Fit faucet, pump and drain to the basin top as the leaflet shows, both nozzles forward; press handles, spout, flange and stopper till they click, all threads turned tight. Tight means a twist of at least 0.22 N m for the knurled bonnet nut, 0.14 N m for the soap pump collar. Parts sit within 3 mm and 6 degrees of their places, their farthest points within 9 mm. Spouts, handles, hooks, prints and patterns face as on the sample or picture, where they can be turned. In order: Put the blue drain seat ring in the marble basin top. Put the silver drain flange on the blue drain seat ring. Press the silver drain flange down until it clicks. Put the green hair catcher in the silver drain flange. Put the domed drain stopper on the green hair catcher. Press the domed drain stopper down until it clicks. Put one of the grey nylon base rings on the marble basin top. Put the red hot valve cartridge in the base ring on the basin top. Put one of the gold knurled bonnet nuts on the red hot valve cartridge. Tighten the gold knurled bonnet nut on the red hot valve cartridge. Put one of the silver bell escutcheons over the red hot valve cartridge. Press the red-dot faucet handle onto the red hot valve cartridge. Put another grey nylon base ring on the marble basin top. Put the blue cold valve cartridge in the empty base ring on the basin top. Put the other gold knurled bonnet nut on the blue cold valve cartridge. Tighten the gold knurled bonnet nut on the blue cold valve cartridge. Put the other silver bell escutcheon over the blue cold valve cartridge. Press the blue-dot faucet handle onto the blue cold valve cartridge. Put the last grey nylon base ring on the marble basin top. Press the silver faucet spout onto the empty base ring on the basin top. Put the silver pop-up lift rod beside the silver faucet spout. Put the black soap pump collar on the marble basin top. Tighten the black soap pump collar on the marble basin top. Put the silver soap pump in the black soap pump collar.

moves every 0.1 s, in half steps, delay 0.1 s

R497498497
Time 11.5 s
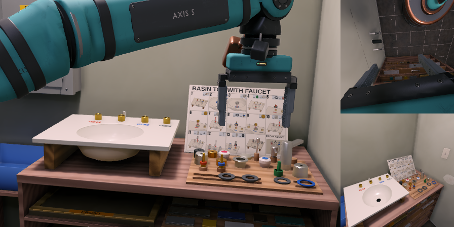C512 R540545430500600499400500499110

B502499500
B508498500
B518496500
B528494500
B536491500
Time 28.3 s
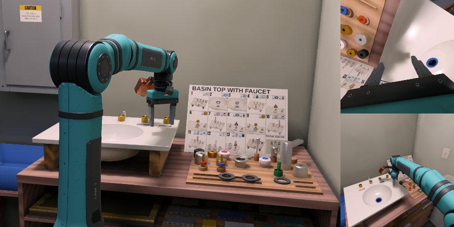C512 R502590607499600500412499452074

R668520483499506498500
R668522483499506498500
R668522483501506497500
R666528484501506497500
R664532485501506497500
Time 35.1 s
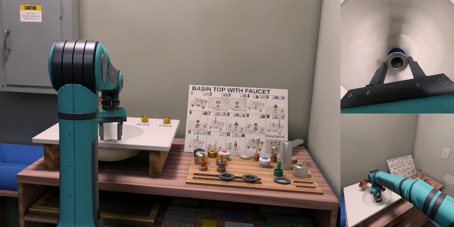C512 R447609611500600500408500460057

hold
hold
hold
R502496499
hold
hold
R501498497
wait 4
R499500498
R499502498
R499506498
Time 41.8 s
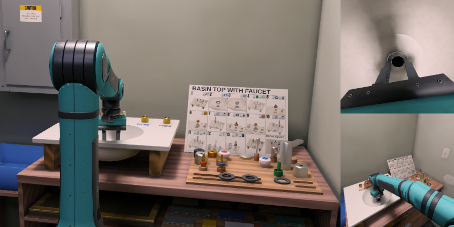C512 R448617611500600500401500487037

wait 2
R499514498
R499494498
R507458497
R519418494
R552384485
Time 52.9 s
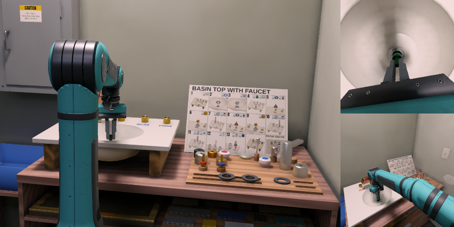C512 R447605611500600500403500477011

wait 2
R502500499
R502504499
R502508499
R499510498
R499512498
R499512498
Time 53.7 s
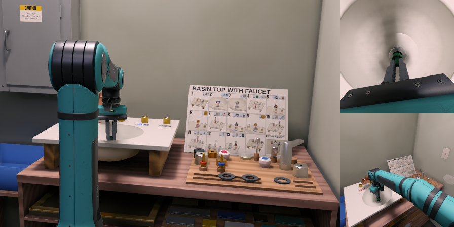C512 R447607612500600500403500477011

R501512497
R501512497
R501512497
R499512498
R499510498
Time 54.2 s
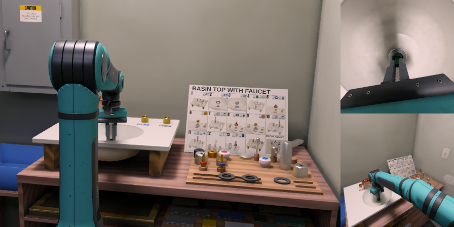C512 R447610611500600500403500477011

R499510498
R499510498
R499512498
R499512498
R501512497
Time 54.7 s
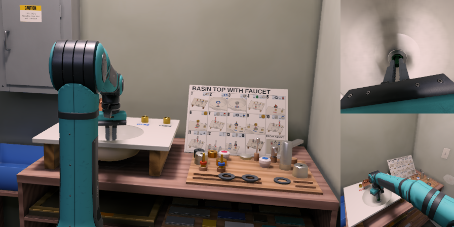C512 R447613611500600500403500477011

R501512497
R502512499
R500512500
R500512500
hold
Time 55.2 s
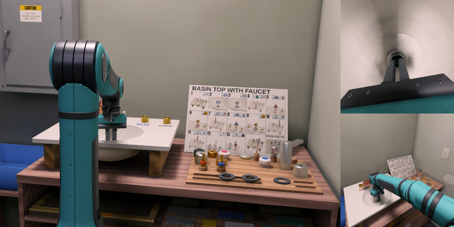C512 R447615611500600500403500477011

R501504497
hold
hold
hold
R499498498500500500515
hold
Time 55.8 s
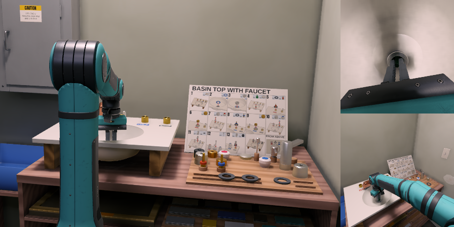C512 R447617611500600500403500477011

hold
hold
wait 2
R502484499
R502466499
R511432500500498500500
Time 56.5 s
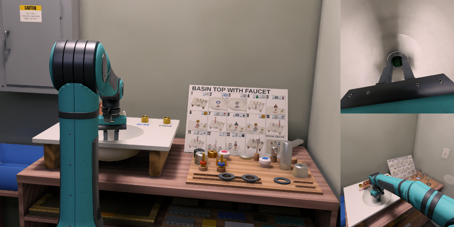C512 R447616611500600500403500477026

R524406501500494500500
R555396503500484500500
R585404508500476500500
R614424509500470500500
R631444513500466500532
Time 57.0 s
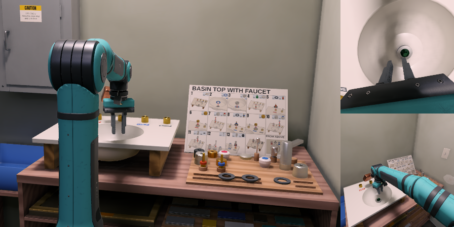C512 R457598612500600500405500469026

R639462512500464500500
R643476513500462500500
R646486514499462498500
R646494514501462497500
R646500514501462497500
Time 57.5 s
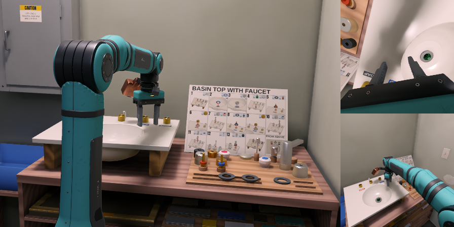C512 R485592616499600500416499445058

R646506514501462497500
R645508512499462498500
R644510514499462498500
R643510513500462500500
R644510514502462499500
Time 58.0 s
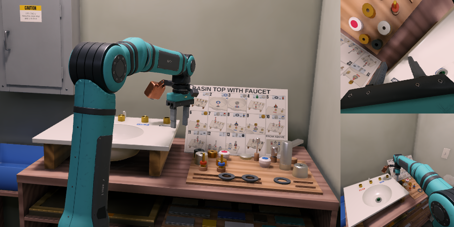C512 R518594619499600500436499423058

R643512513502462499500
R643512513501462497500
R642514513499462498500
R642518513499462498500
R640524514499462498500
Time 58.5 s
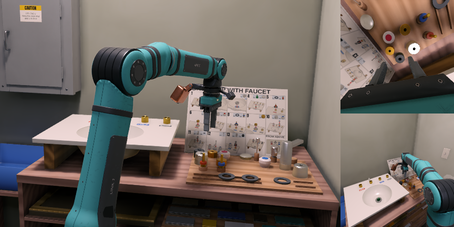C512 R547597622499600500459500409058

R639532512501462497500
R635544512501464497500
R626556511499468498500
R601568508499474498500
R574574506499480498500
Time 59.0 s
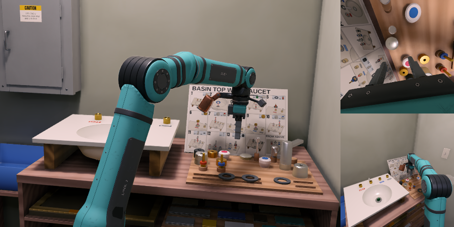C512 R572605625499600500481500402058

R540564503
R519546499
R504526498
hold
hold
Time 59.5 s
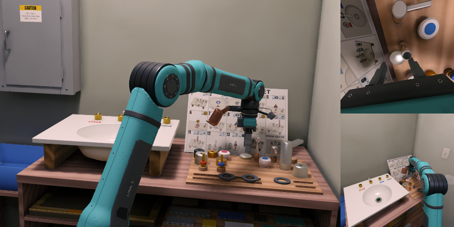C512 R580616625500600499488499401058

hold
R499496498
hold
hold
R497496499
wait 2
R497506499
R497520497
R497536497
R497544497
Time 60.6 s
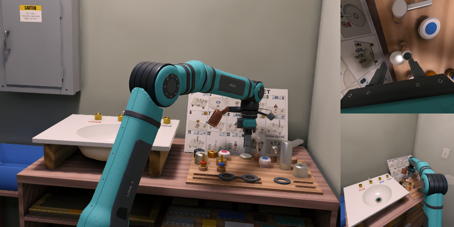C512 R580618626500600500488500401058

R497538499
R497528499
R497514499
R499504498
hold
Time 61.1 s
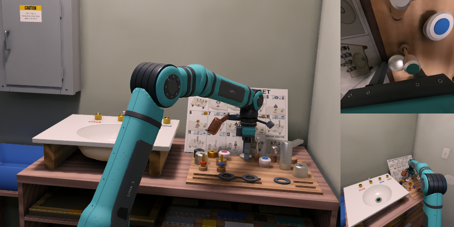C512 R579625626500600499488499401058

R499496498500500500479
hold
hold
hold
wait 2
R497482499
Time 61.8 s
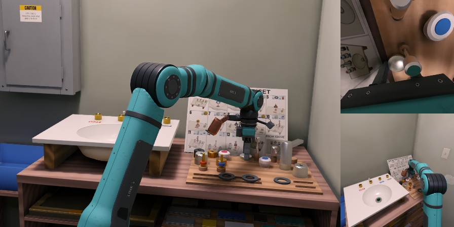C512 R579625626500600499488499401047

R495464498
R483432496
R467406494
R438394491
R411396489
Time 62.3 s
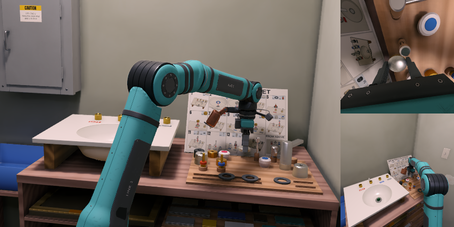C512 R577615625500600500488500401047

R386412486
R373426485
R364442484
R359452484501498502500
R357460483
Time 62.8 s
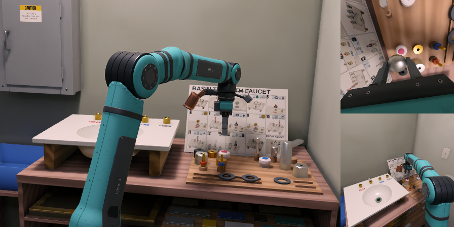C512 R551598623501600499488500401047

R356466481
R354474482
R354478482
R353480484
R352482483
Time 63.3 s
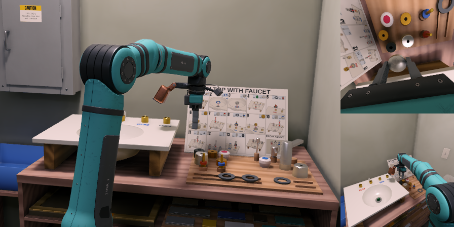C512 R524594620500600500489500401047

R352484483
R352486483
R352488483
R352492483
R352496483
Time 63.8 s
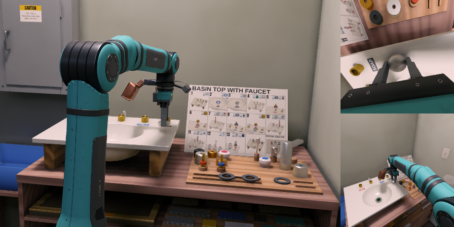C512 R492591616501600500489500401047

R352502483
R353510484
R355522484
R361538483
R373556485
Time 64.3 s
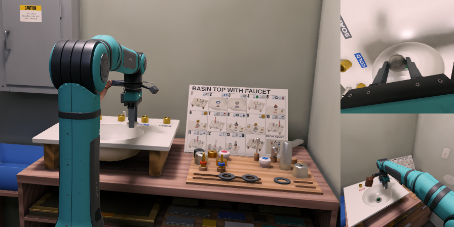C512 R465593613501600500489500401047

R398570488
R427576491
R459568495
R481550497
R495528498
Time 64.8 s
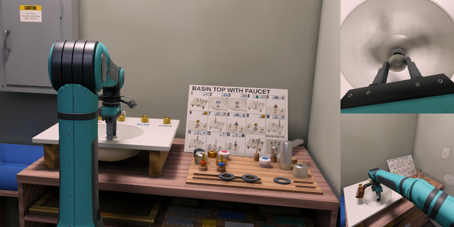C512 R448608611500600500489500401047

hold
R499502498
hold
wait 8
R499500498
R499506498
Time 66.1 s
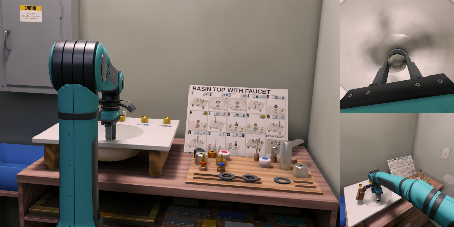C512 R447610611500600500489500401047

R499510498
R501512497
R501512497
R501512497
R499512498
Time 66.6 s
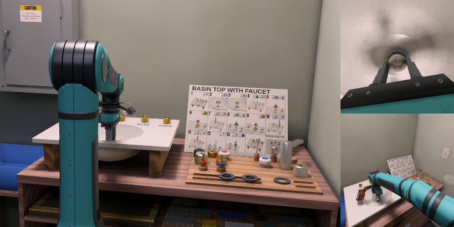C512 R447612611500600500489500401047

R499512498
R499510498
hold
hold
hold
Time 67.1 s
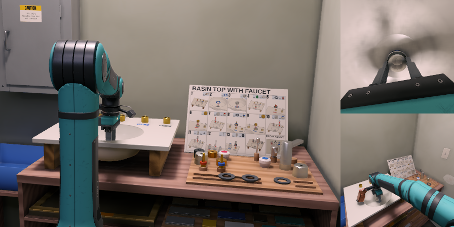C512 R447615611500600500489500401047

R500498500500502500511
hold
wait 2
R501496497
R499488498
R499478498
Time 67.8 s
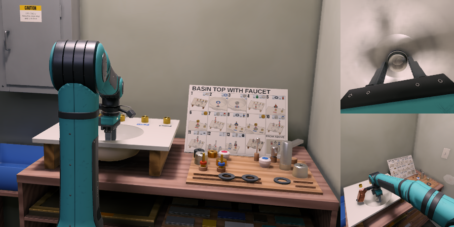C512 R447615611500600500488500401058

R499468498
R499466498
hold
R499486498
hold
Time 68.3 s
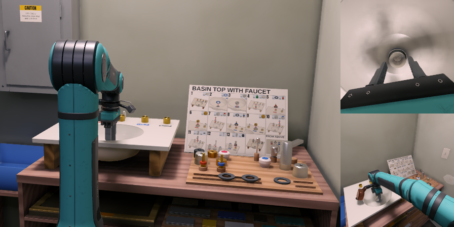C512 R447610611500600500488500401058

R499496498500500500460
R499498498500500500460
R499498498500500500460
R501498497500500500480
hold
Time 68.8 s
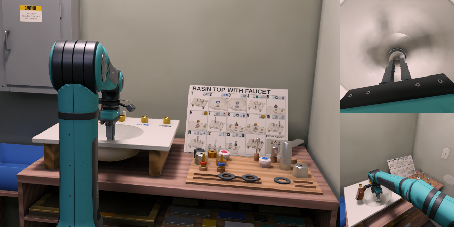C512 R447610611500600500488500401008

hold
R499498498
R499504498
R499510498
R499518498
R499520498
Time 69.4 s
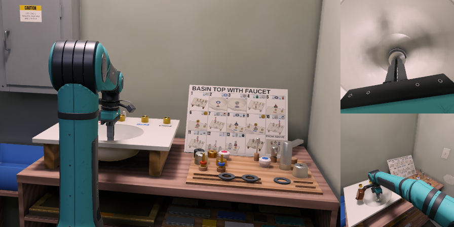C512 R447610611500600500488500401005

R499520498
R499524498
R499526498
R499528498
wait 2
R499516498
R501498497
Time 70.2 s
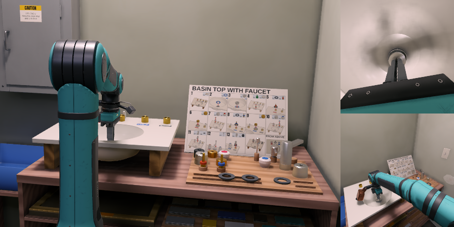C512 R447611611500600500488500401005

R508466494
R521432489500502500500
R548406476502506499500
R578408464502512499500
R602428454500516500500
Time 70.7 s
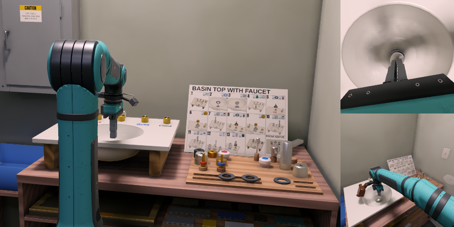C512 R451602610500600500486500401005

R618450450500518500540
R624466445500518500540
R628478443499518498540
R628486443499518498540
R630492443499518498500
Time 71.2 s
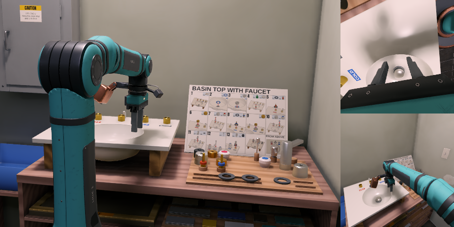C512 R475593599499600500474500403062

R631498444499518498500
R630502443499518498500
R630504443499518498500
R630506443499520498500
R631508444499520498500
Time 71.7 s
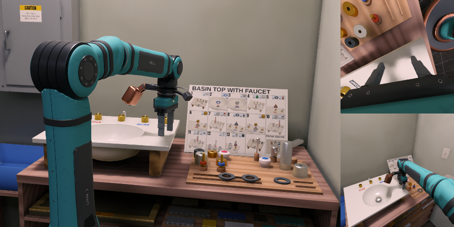C512 R504593587499600500461500408073

R631512444499520498500
R629516445499518498500
R628522443499518498500
R624532445499518498500
R623542446499518498500
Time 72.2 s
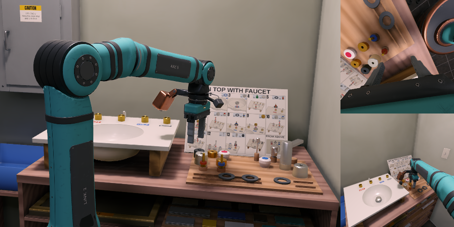C512 R528596577499600500450500413073

R616558450499516498500
R605572455499514498500
R580580463499512498500
R554582474
R528566484
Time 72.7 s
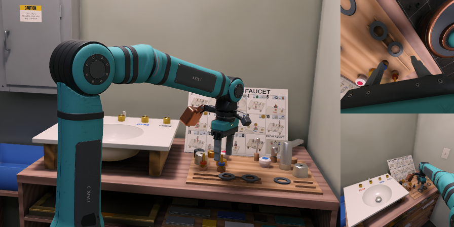C512 R549609568499600500441500419073

R512548493499502498500
R503526497
hold
R499502498
hold
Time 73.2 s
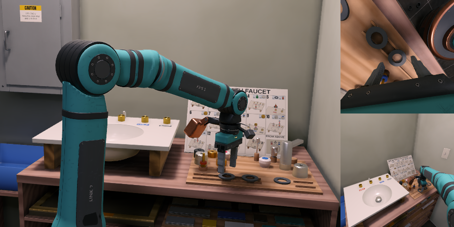C512 R552617567500600500440500420073

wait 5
R497496499
hold
hold
R497506499
R497514497
R498526496
R498532496
R499530498
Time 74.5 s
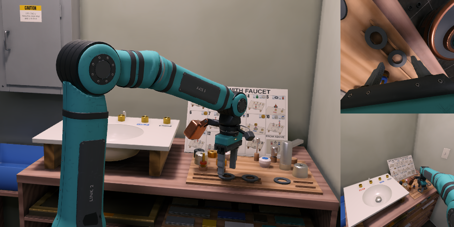C512 R552620567500600500440500420073

R497522499
hold
hold
hold
R499498498500500500477
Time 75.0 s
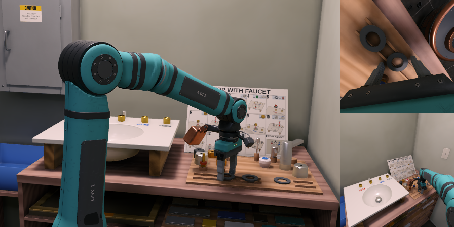C512 R552624567500600500440500420073

hold
hold
hold
hold
hold
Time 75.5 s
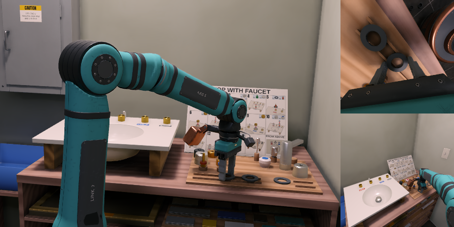C512 R552624567500600500443500417056

R497484499
R496466500502510499490
R486432508
R473400518
R444378538
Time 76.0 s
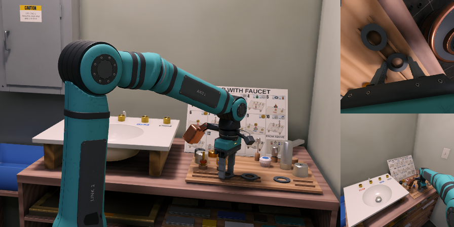C512 R551619568500600500442500419055

R418390557
R395410575500500500500
R381428583500502500500
R373442591
R369452592
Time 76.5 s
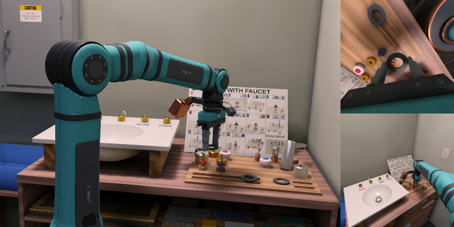C512 R536600579501600500440501420055

R366460596
R364468595501500502500
R364472597
R364474595
R364476597501502502500
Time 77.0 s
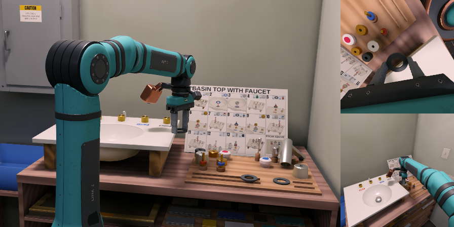C512 R509592598501600500439501421055

R363476597
R363478597
R363478597
R364476597
R364476597
